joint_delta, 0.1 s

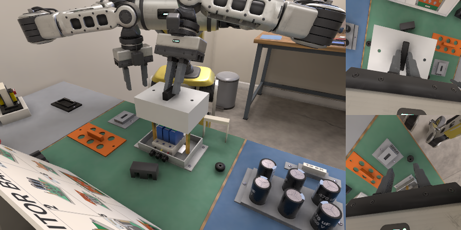R joints 86 36 -82 135 -89 97 -124, 276 -94 127, 0 0 -100, -69 72 0, 46. L joints 89 33 -76 122 -107 93 67, 419 61 191, 41 -13 -90, -33 -95 -1, 13. Torso joints 388. Base. Camera 863 171 408, -82 -20 -54, -22 97 -2

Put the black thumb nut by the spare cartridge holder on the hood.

R498504501505500499483496 L462492468509445476520487 B500500500
